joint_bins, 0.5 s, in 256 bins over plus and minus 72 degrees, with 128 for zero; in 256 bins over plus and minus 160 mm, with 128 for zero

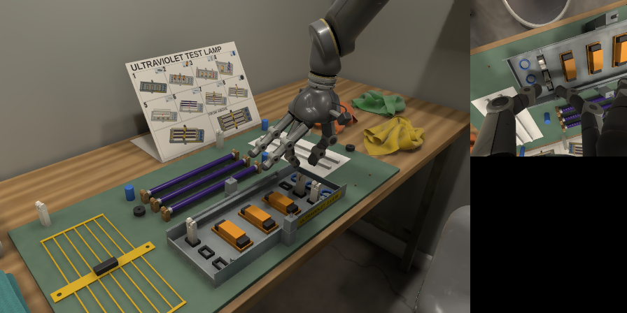R joints 38 25 7 115 -7 48 -108, 482 -228 122, 5 10 -99, 50 86 11, 25, tips 0 -25 176, 30 124 157, 0 23 178, -30 125 157. Torso joints 800. Base. Camera 170 484 565, 51 -70 -50, -81 -59 1

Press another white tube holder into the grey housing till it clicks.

101 144 104 100 141 129 220 43 128 128 128 128 128 128 128 128 128 128 128 128 128 128 128 128
